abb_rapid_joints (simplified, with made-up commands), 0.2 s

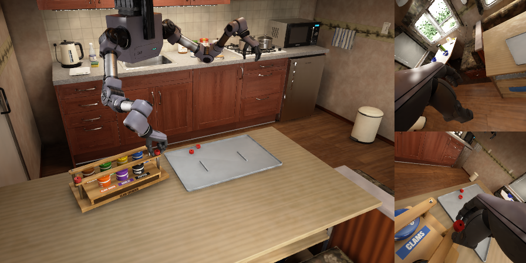R joints 35 32 65 65 -102 -86, 528 -434 962, 1 0 -100, 15 99 0, 27, tips 15 25 124, 22 68 125, 5 67 125, -11 40 66, -27 38 59. L joints 34 44 109 45 -101 14, 539 459 1214, 0 1 -100, -100 -1 0, 66, tips 15 -6 125, 24 -88 125, 5 -87 126, -11 -40 66, -27 -38 59. Torso joints 789. Base. Camera 1322 -1231 1673, -51 72 -48, 81 58 1
T_ROB_R: MoveAbsJ [34.8,32.2,65.5,64.9,-102.5,-85.7], v10, fine, tool0;
T_ROB_R: g_MoveTo 26.9;
T_ROB_R: Set_thumb [14.9,25.3,123.7];
T_ROB_R: Set_index [22.3,67.5,125.3];
T_ROB_R: Set_middle [5.0,67.1,125.0];
T_ROB_R: Set_ring [-11.3,40.4,65.9];
T_ROB_R: Set_little [-27.0,37.5,59.4];
T_ROB_L: MoveAbsJ [34.4,44.3,109.5,44.7,-101.4,13.9], v10, fine, tool0;
T_ROB_L: g_MoveTo 66.4;
T_ROB_L: Set_thumb [15.3,-6.1,124.6];
T_ROB_L: Set_index [24.2,-87.5,125.4];
T_ROB_L: Set_middle [5.0,-87.4,125.7];
T_ROB_L: Set_ring [-11.3,-39.9,65.8];
T_ROB_L: Set_little [-27.1,-37.7,59.0];
Set_torso [789.0];
Set_base [0.0,0.0,0.0];

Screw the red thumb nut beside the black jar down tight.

T_ROB_R: MoveAbsJ [39.0,30.3,59.5,61.8,-107.6,-94.3], v150, fine, tool0;
T_ROB_R: g_MoveTo 14.2;
T_ROB_R: Set_thumb [14.9,33.3,124.7];
T_ROB_R: Set_index [22.3,62.5,125.2];
T_ROB_R: Set_middle [5.0,63.1,125.0];
T_ROB_R: Set_ring [-11.4,40.4,66.1];
T_ROB_R: Set_little [-27.1,37.6,58.8];
T_ROB_L: MoveAbsJ [34.4,44.3,109.5,44.9,-101.4,13.9], v10, fine, tool0;
T_ROB_L: Set_thumb [15.3,-5.9,124.4];
T_ROB_L: Set_index [24.5,-88.1,125.4];
T_ROB_L: Set_middle [5.0,-87.5,124.9];
T_ROB_L: Set_ring [-11.6,-40.0,65.0];
T_ROB_L: Set_little [-27.1,-37.8,59.1];
